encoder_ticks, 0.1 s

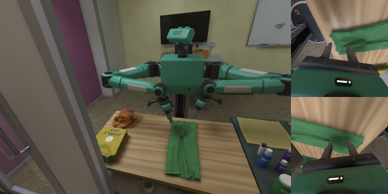R joints 95 36 -95 121 -90 68 -30, 479 -41 905, 7 30 -95, -90 -39 -19, 49. L joints 94 49 -93 136 -87 74 -25, 391 121 904, -1 -24 -97, 93 -35 8, 50. Torso joints 542. Base. Camera 1184 41 1458, -83 -28 -48, -28 96 -7
3133,2458,963,3420,1025,2822,1710,49,3115,2607,989,3593,1054,2890,1764,50,542,0,0,2048

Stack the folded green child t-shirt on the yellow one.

3122,2458,960,3476,1016,2822,1865,51,3098,2631,987,3610,1039,2872,1842,51,542,0,0,2048
